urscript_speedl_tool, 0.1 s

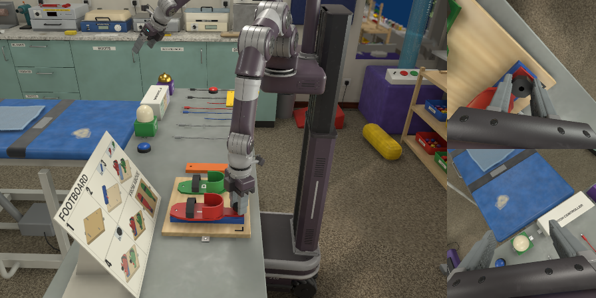R -340 378 1567, -56 78 28, 44 0 90, 91. L 49 705 897, 0 100 0, 52 0 -85, 33. Base. Camera 1571, 0 49 87, 100 0 0

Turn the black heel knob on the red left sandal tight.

speedl(in_tool([0.000, 0.000, 0.000, 0.00, 0.00, 0.00]), a=5) # right
rq_move(7) # right
speedl(in_tool([0.000, -0.002, 0.003, 0.00, 0.00, 2.18]), a=5) # left
rq_move(181) # left
set_base([0.000, 0.000, 0.00])
